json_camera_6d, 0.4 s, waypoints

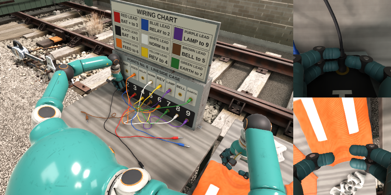R 327 270 749, -1 79 61, -66 -46 59, 21, tips 0 -20 129, 12 18 131, -12 19 130. L -187 -56 1382, 5 74 67, -73 -43 53, 5, tips 0 12 128, 12 -9 130, -12 -11 131. Base. Camera 1705, 1 -79 -62
{"right": {"position": [0.327, 0.270, 0.749], "rotation": [-0.747, 0.400, -0.531, -0.664, -0.464, 0.586], "gripper": 0.021, "thumb": [0.000, -0.020, 0.129], "index": [0.012, 0.018, 0.131], "middle": [-0.012, 0.019, 0.130]}, "left": {"position": [-0.187, -0.056, 1.382], "rotation": [-0.680, 0.520, -0.517, -0.732, -0.433, 0.526], "gripper": 0.005, "thumb": [0.000, 0.012, 0.128], "index": [0.012, -0.009, 0.130], "middle": [-0.012, -0.011, 0.131]}, "base": [0.000, 0.000, 0.000]}

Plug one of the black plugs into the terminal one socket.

{"right": {"position": [0.328, 0.269, 0.751], "rotation": [-0.747, 0.398, -0.532, -0.664, -0.463, 0.586], "gripper": 0.021, "thumb": [0.000, -0.020, 0.130], "index": [0.012, 0.019, 0.131], "middle": [-0.012, 0.019, 0.131]}, "left": {"position": [-0.185, -0.058, 1.384], "rotation": [-0.677, 0.533, -0.508, -0.734, -0.432, 0.524], "gripper": 0.000, "thumb": [0.000, -0.011, 0.111], "index": [0.012, 0.011, 0.117], "middle": [-0.012, 0.011, 0.116]}, "base": [0.000, 0.000, 0.000]}
